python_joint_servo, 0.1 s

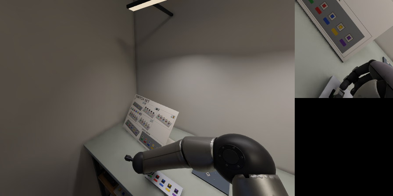R joints 129 3 43 102 -91 -61 128, 512 7 26, 4 5 -100, 81 -59 0, 5, tips 15 25 91, 16 48 92, 6 36 56, -8 35 50. Torso joints 710. Base. Camera 144 6 562, 93 7 -36, 7 -100 0
arm.servo_j([2.250, 0.053, 0.746, 1.779, -1.589, -1.065, 2.237])
arm.gripper.move(0.005)
arm.move_thumb(0.015, 0.025, 0.091)
arm.move_index(0.016, 0.048, 0.092)
arm.move_middle(0.006, 0.036, 0.056)
arm.move_ring(-0.008, 0.035, 0.050)
torso.move(0.710)
base.move(0.000, 0.000, 0.000)

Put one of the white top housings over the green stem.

arm.servo_j([2.246, 0.056, 0.740, 1.783, -1.604, -1.051, 2.231])
arm.gripper.move(0.000)
arm.move_thumb(0.015, 0.028, 0.089)
arm.move_index(0.016, 0.044, 0.090)
arm.move_middle(0.006, 0.036, 0.057)
